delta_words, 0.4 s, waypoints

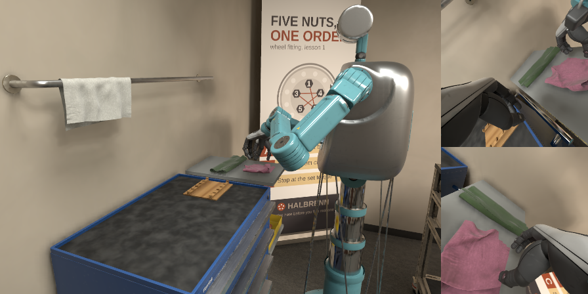R 216 426 1462, 1 100 -1, -75 1 66, 53, tips 15 13 124, 21 81 125, 4 81 125. L 141 351 1217, -9 99 6, 80 10 -59, 9, tips 15 -35 124, 21 -59 126, 4 -59 125. Base. Camera 1439, 0 24 97, 100 1 0

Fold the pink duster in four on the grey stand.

R left 6 down 19 near 1 cw 4 tipright 1 open 1t500500500i500500500m500500500 L right 0 open 1t500500500i500500500m500500500 B500500500
